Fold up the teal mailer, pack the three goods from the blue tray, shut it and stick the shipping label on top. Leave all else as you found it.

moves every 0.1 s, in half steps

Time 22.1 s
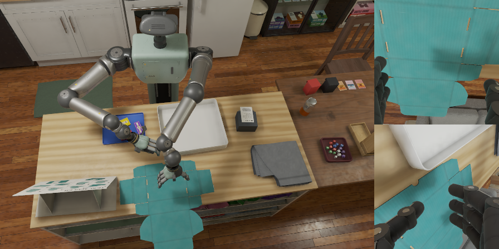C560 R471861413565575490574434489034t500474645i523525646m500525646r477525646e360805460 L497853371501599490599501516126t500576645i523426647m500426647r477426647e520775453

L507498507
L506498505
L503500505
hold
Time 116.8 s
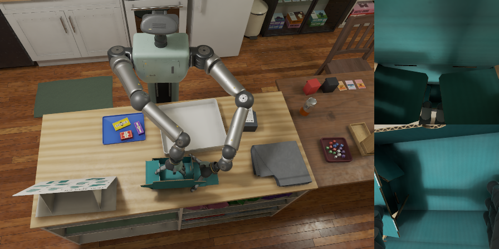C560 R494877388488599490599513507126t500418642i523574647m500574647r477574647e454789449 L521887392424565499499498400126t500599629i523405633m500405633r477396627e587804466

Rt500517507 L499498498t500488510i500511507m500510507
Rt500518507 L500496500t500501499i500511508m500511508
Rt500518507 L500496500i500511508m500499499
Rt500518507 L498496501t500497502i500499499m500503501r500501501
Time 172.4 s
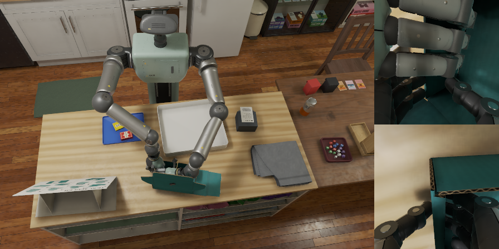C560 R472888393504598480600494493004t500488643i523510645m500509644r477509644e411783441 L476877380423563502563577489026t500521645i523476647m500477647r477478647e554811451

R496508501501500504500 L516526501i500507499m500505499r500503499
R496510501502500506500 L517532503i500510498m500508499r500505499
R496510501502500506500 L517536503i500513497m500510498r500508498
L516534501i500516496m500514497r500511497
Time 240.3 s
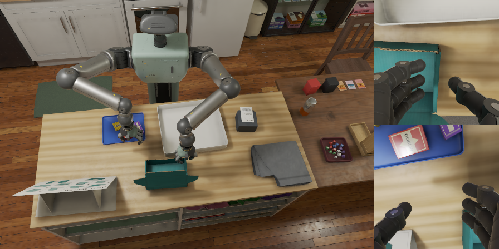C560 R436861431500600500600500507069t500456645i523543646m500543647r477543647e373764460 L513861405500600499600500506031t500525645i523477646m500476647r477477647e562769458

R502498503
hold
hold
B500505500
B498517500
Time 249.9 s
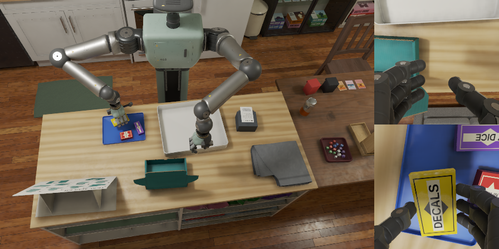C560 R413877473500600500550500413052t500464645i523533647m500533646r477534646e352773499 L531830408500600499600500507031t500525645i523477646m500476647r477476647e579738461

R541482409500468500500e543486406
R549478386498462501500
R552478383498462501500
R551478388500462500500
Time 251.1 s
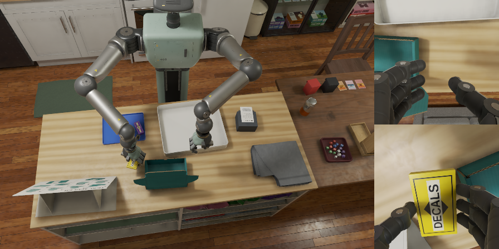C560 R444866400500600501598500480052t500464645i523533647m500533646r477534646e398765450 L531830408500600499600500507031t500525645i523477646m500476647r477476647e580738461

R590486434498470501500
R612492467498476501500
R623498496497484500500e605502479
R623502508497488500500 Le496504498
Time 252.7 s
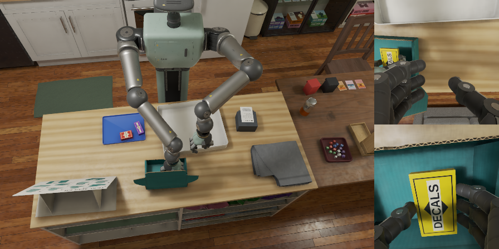C560 R495880390500600500600500508052t500464645i523533647m500533646r477534646e454778445 L531830408500600499600500507031t500525645i523477646m500476647r477476647e580737461

R498564504
R498542504t500507499i500496499m500496499r500496499e529536514
R498518504t500502500i500499500m500499500r500499500
Rt500499500i500501500m500501500r500501500
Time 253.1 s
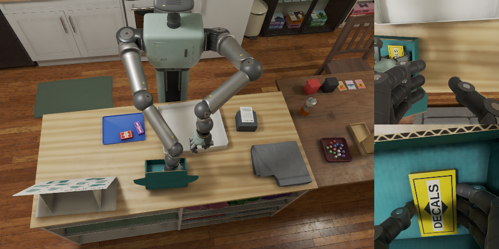C560 R496890390500600500600500508052t500464645i523533646m500533646r477534646e458785447 L531830408500600499600500507031t500525645i523477646m500476647r477476647e580738461

hold
Rt500499500i500501500m500501500r500501500
Ri500501500m500501500r500501500
Rt500497500i500503500m500503500r500503500
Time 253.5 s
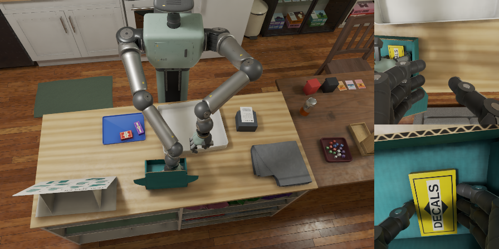C560 R496890390500600500600500508056t500462645i523534647m500535646r477535646e458785447 L531830408500600499600500507031t500525645i523477646m500476647r477476647e580738461

R496498505t500494500i500506500m500506500r500506500
Rt500495500i500506500r500505500
Rt500497500
Rt500499500
hold
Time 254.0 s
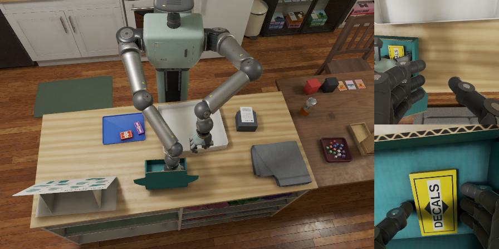C560 R495890390500600500600500508065t500458645i523540647m500540646r477540646e458785447 L531830408500600499600500507031t500525645i523477646m500476647r477476647e580738461

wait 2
R498492504
R498464504
R496436505
R496422505
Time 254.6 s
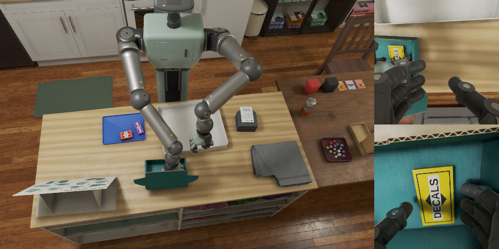C560 R495883390500600499600500508065t500458645i523541647m500540646r477540646e454780445 L531830408500600499600500507031t500525645i523477646m500476647r477476647e580738461

R497420507
R498420504
R493428510t500502500i500498500m500498500r500498500
R472458540501496502500t500505500i500495500m500495500r500495500
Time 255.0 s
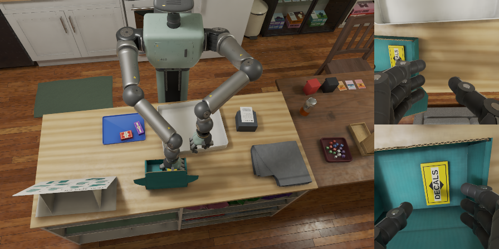C560 R495867391500600499600500508065t500458645i523540647m500540646r477540646e448769443 L531830408500600499600500507031t500525645i523477646m500476647r477476647e580738461

R452490571501490502500
R435504588500488500500t500505500i500495500m500495500r500495500
R426504599502486499500t500501500i500499500m500499500r500499500e383486505
R426504606502484499500t500504499i500498500m500498500r500498500e394486514
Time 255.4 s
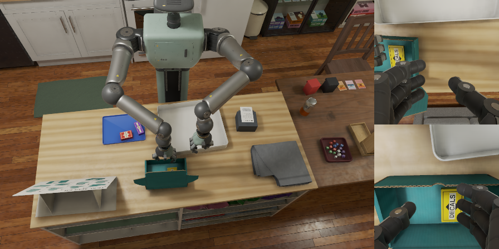C560 R482866408500600499599500516055t500462645i523535647m500535647r477535646e423765443 L531830408500600499600500507031t500525645i523477646m500476647r477476647e580738461

R427506608500484500500t500502500
R426508609501484502500i500499500m500499500r500499500
R426506606503486500500t500505500i500497500m500497500r500497500
R427508608503486500500t500501500i500499500m500499500r500499500
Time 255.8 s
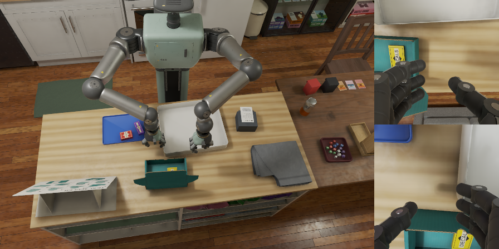C560 R466868431500600499596500527052t500465645i523534647m500534647r477534646e401765448 L531830408500600499600500507031t500525645i523477646m500476647r477476647e580738461

R426508606500484500500t500504500i500497500m500498500r500498500e423502537
R426506606500484500500t500499500i500499500m500499500r500499500e424498542
R428506605501486502500t500499500m500499500
R428508605501486502500i500501500m500501500
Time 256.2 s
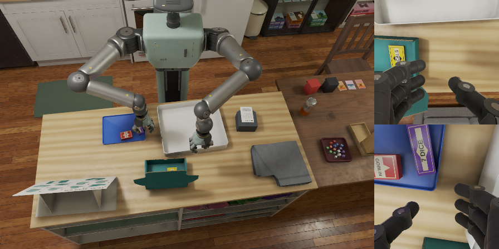C560 R449869454500600499592500538049t500466645i523532647m500533647r477533647e384765458 L531830408500600499600500507031t500525645i523477646m500476647r477476647e580738461

R428508605503486500500
R444504584503488500500
R475500540500494500500
R495500511
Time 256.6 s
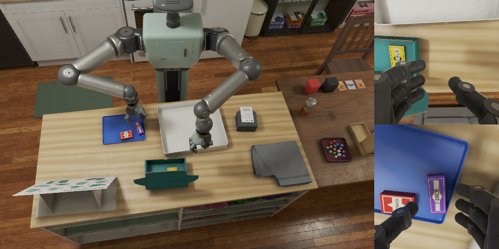C560 R438870471501600500589500546050t500466645i523533647m500533647r477533647e372768468 L530830408500600499600500507031t500525645i523477646m500476647r477476647e580738461

hold
hold
R503498500
hold
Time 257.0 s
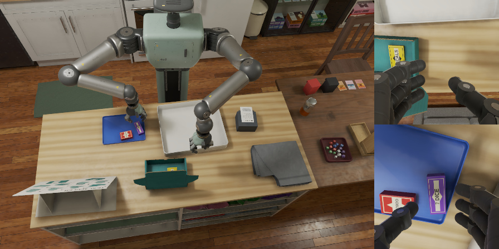C560 R438871470500600500589500546050t500466645i523533647m500533647r477533647e372768468 L531830408500600499600500507031t500525645i523477646m500476647r477476647e579738461

R501498502
hold
hold
R506526488500502500500t500499500r500501500e514510488 Le496502498
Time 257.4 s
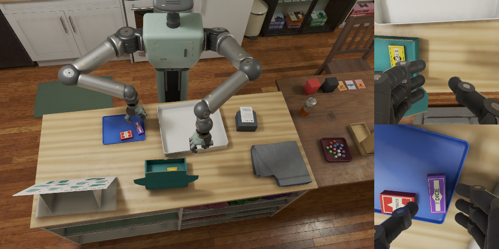C560 R438870470500600500589500546050t500466645i523533647m500533647r477533647e372768468 L531830408500600499600500507031t500525645i523477646m500476647r477476647e579738461

R512554479
R511558480500502500500
R506552488
R503542498
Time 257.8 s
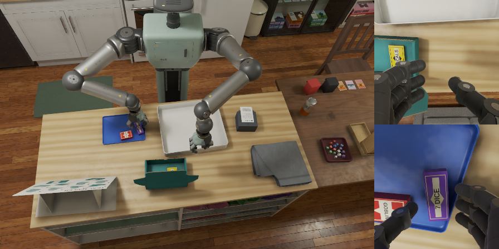C560 R440882466500600500590500544051t500465645i523533647m500533647r477533646e376775464 L531830408500600499600500507031t500525645i523477646m500476647r477476647e579738461

R504536502
R502522503
hold
hold
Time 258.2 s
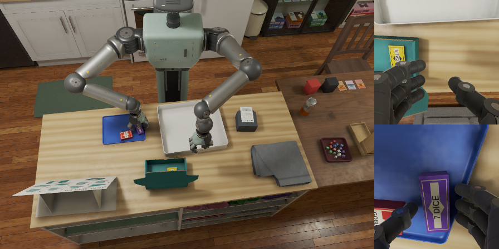C560 R440888466500600500590500544051t500465645i523533647m500533646r477533646e376778464 L531830408500600499600500507031t500525645i523477646m500476647r477476647e580738461

Rt500502500i500498500m500499500r500498500
Rt500505500i500495500m500495500r500495500
Ri500495500
Rt500505500i500495500m500495500r500495500
Rt500505500i500495500m500495500r500501500
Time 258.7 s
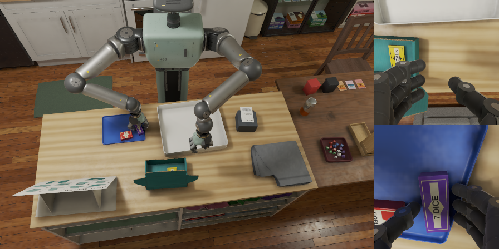C560 R440888466500600500590500544043t500469645i523528647m500529646r477531647e376778464 L531830408500600499600500507031t500525645i523477646m500476647r477476647e579738461

Rt500505500i500495500m500495500r500501500
Rt500505500i500495500m500495500r500501500
Rt500505500i500495500m500495500
Rt500500499i500499500m500495500
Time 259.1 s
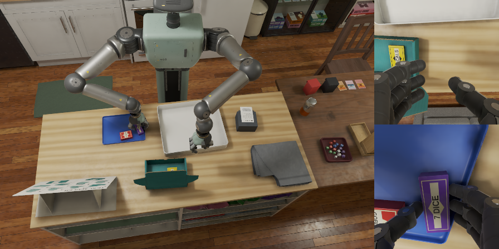C560 R440888466500600500590500544034t500473645i523524647m500524647r477531647e376778464 L531830408500600499600500507031t500525645i523477646m500476647r477476647e579738461

Rt500503499i500498499m500499500r500498500
Rt500507498i500497499m500498499r500497499
Rt500510498i500496499m500497499r500495499
hold
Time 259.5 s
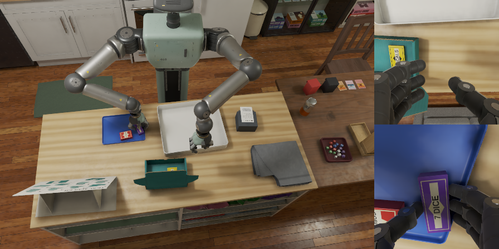C560 R440888466500600500590500544032t500474645i523524647m500524647r477529646e376778464 L531830408500600499600500507031t500525645i523477646m500476647r477476647e579738461

Ri500495499m500495499
Rt500508498i500494499m500494499r500498500
hold
Rm500494498
hold
R501494502
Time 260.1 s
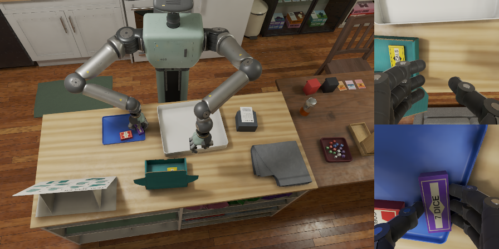C560 R440888466500600500590500544032t500475645i523524647m500524647r477526646e376778464 L531830408500600499600500507031t500525645i523477646m500476647r477476647e579738461

R501474502
R500452503
R501442502e496462501
R501446502e499460498
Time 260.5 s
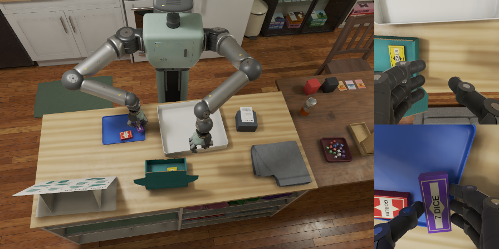C560 R440878466501600500590500544032t500475645i523524647m500524646r477526646e375773465 L531830408500600499600500507031t500525645i523477646m500476647r477476647e579738461

R501466502e500478500
R501486502
hold
hold
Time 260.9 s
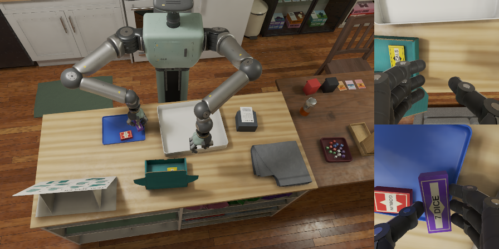C560 R440875466500600500590500544032t500475645i523524647m500524646r477526646e375770465 L531830408500600499600500507031t500525645i523477646m500476647r477476647e579738461

R522478455500506500500
R544458407500514500500
R557452386501516502500
R558458385501516502500e565470454
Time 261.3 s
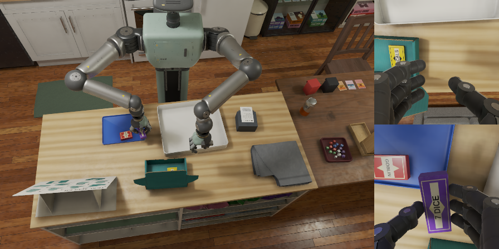C560 R449868446500600501593500535032t500475645i523524647m500524646r477526646e382766459 L531830408500600499600500507031t500525645i523477646m500476647r477476647e579737461

R557470383498516501500e569476456
R555484385497516500500e571490459
R555494385499516498500e577500460
R556498382499518498500e588502462
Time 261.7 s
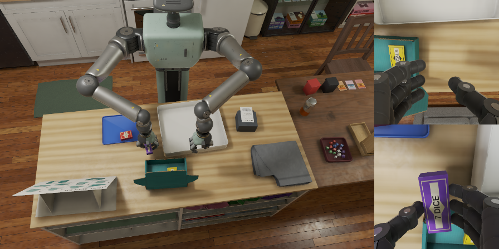C560 R461865420500600501597500523032t500475645i523524647m500524646r477526646e398762450 L531830408500600499600500507031t500525645i523477646m500476647r477476647e580737461

R556498382498518501500
R556498382498516501500
R556502382499516498500
R548518398497516500500e623522484
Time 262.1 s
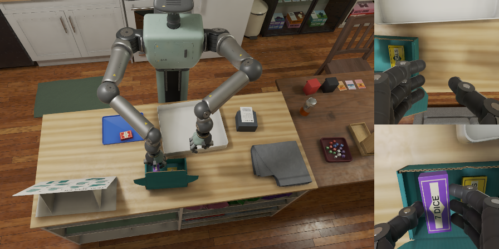C560 R473866395500600501599500511032t500475645i523524647m500524646r477526646e421765443 L531830408500600499600500507031t500525645i523477646m500476647r477476647e580738461

R526544437497510500500
R509568474
R496580498
R495574503
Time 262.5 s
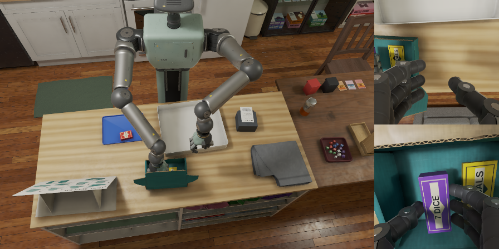C560 R476881388500600501600500508032t500475645i523524647m500524646r477526646e435774442 L531830408500600499600500507031t500525645i523477646m500476647r477476647e580738461

R497558502
R500538503t500506499i500495499m500495499
R498518504t500502500i500498500m500498500
Rt500499500i500501500m500501500r500501500
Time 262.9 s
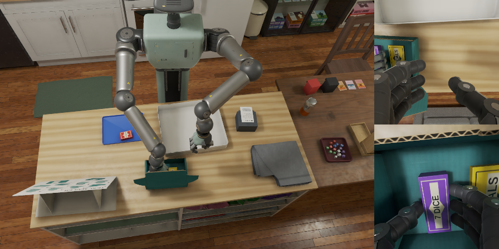C560 R476888388500600500600500508033t500474645i523524647m500525647r477526646e438780443 L531830408500600499600500507031t500525645i523477646m500476647r477476647e580738461

hold
Ri500501500m500501500r500502500
Rt500499500i500501500m500501500r500502500
Rt500497500i500503500m500503500r500504500
Rt500493500i500507500m500505500r500506501
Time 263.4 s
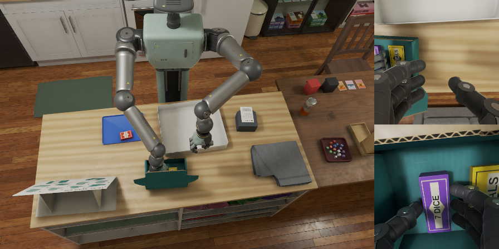C560 R476888388500600500600500508037t500473645i523526647m500527647r477529646e437780443 L531830408500600499600500507031t500525645i523477646m500476647r477476647e580738461

Rt500494500r500504501
Rt500496500i500503500
Rr500499500
hold
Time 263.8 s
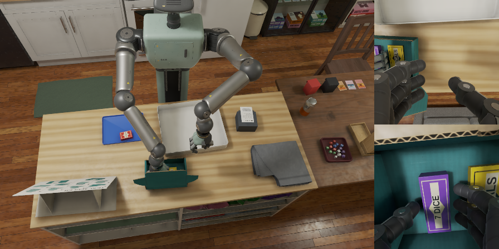C560 R476888388500600500600500508046t500467645i523531647m500531647r477532647e437780443 L531830408500600499600500507031t500525645i523477646m500476647r477476647e580738461

R500498503
hold
Ri500500499
hold
R498490504
R498452504
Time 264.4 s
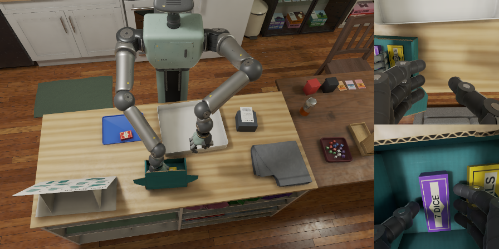C560 R476887389500600500600500508046t500467645i523531646m500531647r477532647e437780443 L531830408500600499600500507031t500525645i523477646m500476647r477476647e580738461

R500412503
R500392503
R489400505500502500500t500498500i500501500m500502500r500501500e484438499
R445436502501512502500t500495500i500505500m500505500r500505500e458456503 Le495502496
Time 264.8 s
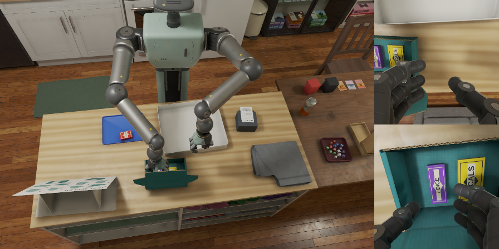C560 R474865388500600499600500507048t500467645i523532646m500532647r477532647e431767442 L531830408500600499600500507031t500525645i523477646m500476647r477476647e580737461

R400474500500522500500t500492500i500508500m500508500r500507500
R375496508502528499500r500506500
R377494516502534499500
R397504556501546502500
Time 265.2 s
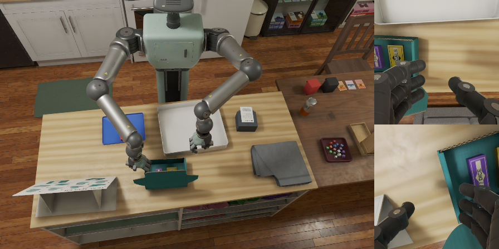C560 R448864391500600500598500482061t500460645i523539646m500538647r477538647e410764446 L531830408500600499600500507031t500525645i523477646m500476647r477476647e580738461

R433506592500556500500t500499500e394508541
R454508611500562500500e402506545
R462508620501562502500
R468510621503562500500
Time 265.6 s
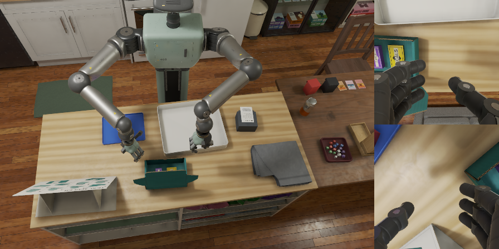C560 R438866415500600499580500440062t500460645i523539646m500539647r477538647e387766456 L531830408500600499600500507031t500525645i523477646m500476647r477476647e580737461

R468514621502564499500
R466512618500564500500
R465512620503564500500e440512557 Le496502498
R468512621502562499500e446510558
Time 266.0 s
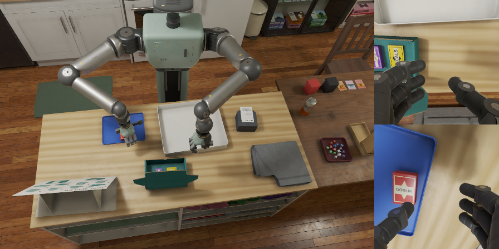C560 R430869441500600500543500410062t500460645i523539646m500539647r477538647e371770469 L531830408500600499600500507031t500525645i523477646m500476647r477476647e580738461

R471510614502560499500
R481504570503538500500
R495500523
R503500500
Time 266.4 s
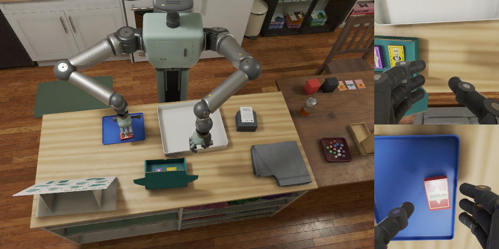C560 R426870454500600500522500402062t500460645i523539646m500539647r477538647e363772478 L531830408500600499600500507031t500525645i523477646m500476647r477476647e579738461

hold
hold
hold
hold
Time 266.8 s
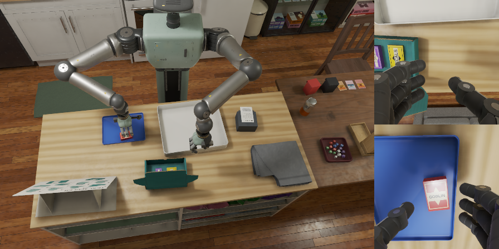C560 R426871453500600501522501402062t500460645i523539646m500539647r477538647e364772477 L531830408500600499600500507031t500525645i523477646m500476647r477476647e579738461

R501498504
hold
R501498502
hold
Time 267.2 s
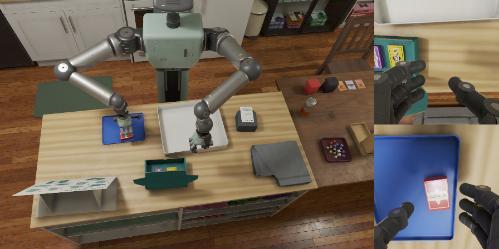C560 R426871454500600501522501403062t500460645i523539646m500539647r477538647e364772477 L531830408500600499600500507031t500525645i523477646m500476647r477476647e579738461

hold
R488526501498496501500r500501500
R477552499498490501500
R478558501500492500500
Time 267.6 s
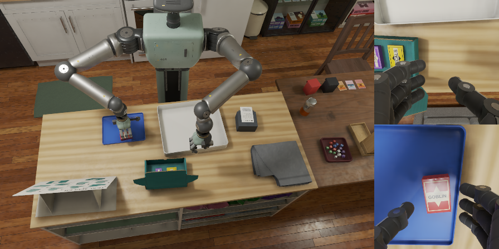C560 R423878453499600500526501404062t500460645i523539646m500539647r477539647e363774479 L531830408500600499600500507031t500525645i523477646m500476647r477476647e579738461

R487550499499496498500
R496544501
R501538502
R504520502
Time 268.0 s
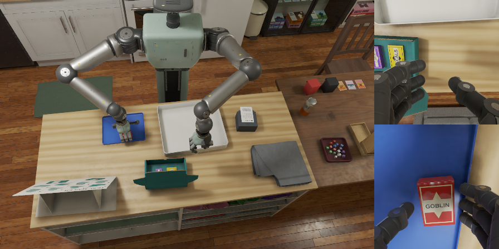C560 R422887453500600500527500404062t500460645i523539646m500539647r477539647e363779479 L531830408500600499600500507031t500525645i523477646m500476647r477476647e579738461

hold
R501498502
Rt500502500i500498500m500498500r500498500
Rt500505500i500495500m500495500r500495500
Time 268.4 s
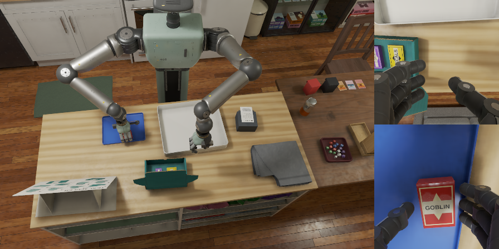C560 R422887453500600500527500404060t500460645i523538646m500538647r477538647e363779479 L531830408500600499600500507031t500525645i523477646m500476647r477476647e579738461

hold
Rt500505500i500495500m500495500r500495500
Rt500505500i500495500m500495500r500495500
Rt500505500i500495500m500495500r500495500
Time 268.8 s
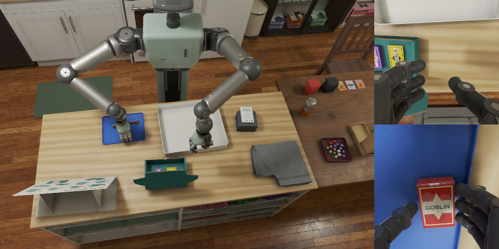C560 R422887453500600500527500404049t500466645i523532646m500532647r477532647e363779479 L531830408500600499600500507031t500525645i523477646m500476647r477476647e579738461

Rt500505500i500495500m500495500r500495500
Rt500506500i500495500m500494500r500495500
Rt500501500i500500501m500499500r500499500
Rt500505499i500499500m500498499r500498499
Rt500508498i500497499m500497499r500497499
Rt500510498i500496499m500495499r500496499
